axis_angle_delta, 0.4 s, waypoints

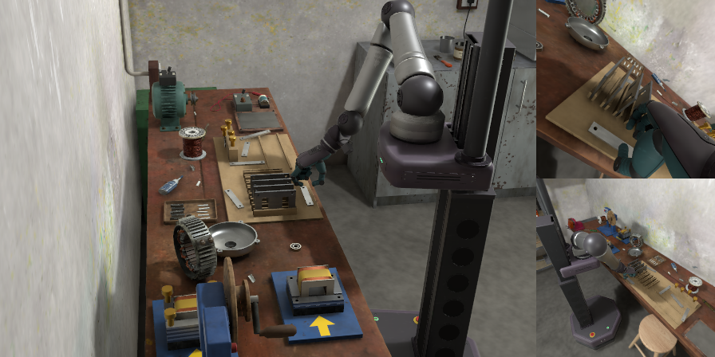R 343 -129 43, 5 1 -100, 98 20 5, 13, tips 17 27 106, 17 67 108, 6 43 75, -10 40 66, -21 39 60. Base. Camera 387 1650 994, 4 -89 -46, -100 -5 2

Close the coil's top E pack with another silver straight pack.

position: 0.1 0.2 -4.0; rotation: -0.26 0.12 -0.96 0.6; gripper: 1.3; thumb: 0.0 0.0 0.0; index: 0.0 0.0 0.0; middle: 0.0 0.0 0.0; little: 0.0 0.0 0.0
base: 0.0 0.0 0.0
